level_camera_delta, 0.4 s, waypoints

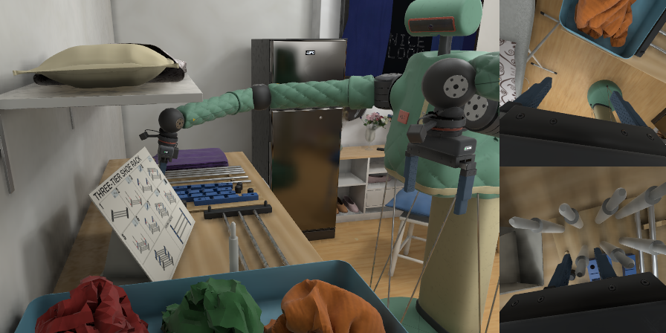R -326 471 1389, -24 97 -6, -23 1 97, 42. L 345 284 714, 0 100 0, -40 0 92, 110. Base. Camera 590, 0 30 95, 100 1 0

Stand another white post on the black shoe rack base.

R500507499500500500500 L500500500500500500500 B500500500
